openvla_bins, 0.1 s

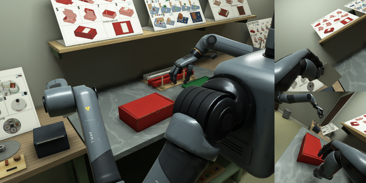R 212 -53 1045, -14 91 38, -96 -4 -27, 41, tips 17 18 124, 26 75 125, 6 75 125, -13 40 67. L -257 26 758, -12 47 88, 45 81 -37, 0, tips 17 -44 122, 24 -56 124, 6 -54 124, -13 -42 59. Base. Camera 555, -5 -90 -42

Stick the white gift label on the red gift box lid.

125 128 130 129 124 123 70 129 139 126 127 122 126 128 121 126 128 128 126 141 119 143 119 128 125 0 128 127 127 128 128 128 128 128 128 128 128 128 128 128 128
